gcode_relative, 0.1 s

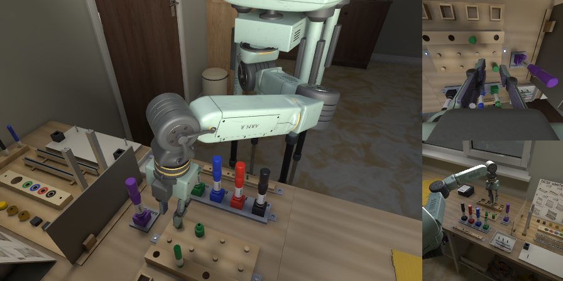R 797 88 896, 2 -14 -99, 20 -97 14, 29. Base. Camera 1020 357 1355, -64 -46 -62, -57 82 -2

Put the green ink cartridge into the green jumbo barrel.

G91 G1 X12.7 Y13.7 Z-2.9 A2.6 B0.5 C-0.2 S28.6
